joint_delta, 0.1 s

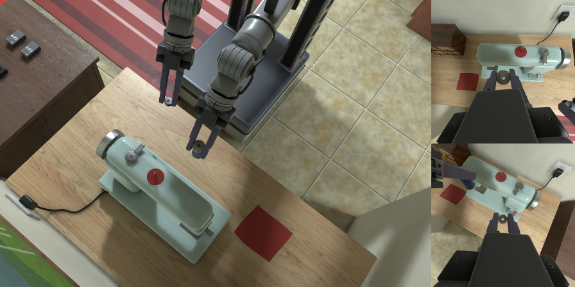R joints -23 97 102 1 -54 0, 726 145 342, 53 23 -81, 40 -92 0, 20. L joints 7 99 99 -2 -55 1, 781 282 338, 57 8 -82, 14 -99 0, 28. Torso joints 805. Camera 1040 450 1199, -32 -16 -93, -62 78 8

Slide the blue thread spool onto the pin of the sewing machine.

R532507507501499498480 L479524524503500495472
